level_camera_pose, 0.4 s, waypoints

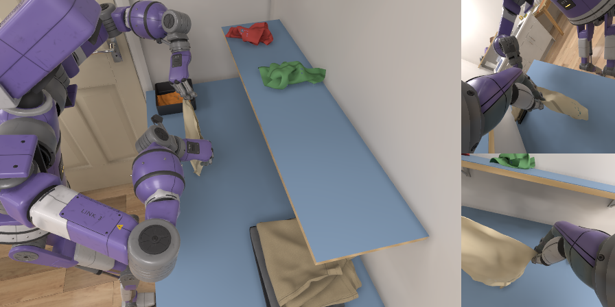R -113 727 612, -2 92 40, 100 -1 8, 0, tips 15 40 126, 22 51 126, 3 50 127, -13 47 121. L -161 625 787, 26 96 -5, 19 0 98, 0, tips 14 -42 126, 23 -50 126, 4 -51 127, -13 -47 122. Base. Camera 1700, -2 76 65, 100 3 0
R472682403498592540600499508000t500500500i500500500m500500500r500500500 L460656447526596495519500598000t500500500i500500500m500500500r500500500 B500500500

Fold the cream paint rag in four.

R469670398492599515598505518000t502519493i498490496m501493496 L456660449529596494521500598000t503480493i497510496m500507497
